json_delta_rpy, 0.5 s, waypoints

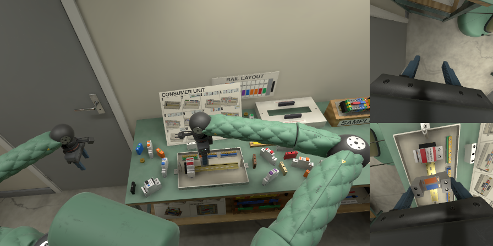R 591 -74 137, 0 -1 -100, 95 32 0, 85. L 484 478 131, 0 0 -100, -98 -22 0, 56. Camera 10 -181 992, 65 19 -73, 18 -98 -10

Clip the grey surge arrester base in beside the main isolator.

{"right": {"position": {"x": -5.9, "y": 21.6, "z": -45.5}, "rotation": {"roll": 0.5, "pitch": -0.2, "yaw": -5.7}, "grip": 0.68}, "left": {"position": {"x": 0.0, "y": 2.3, "z": 1.1}, "rotation": {"roll": 0.2, "pitch": 0.0, "yaw": 0.1}}}
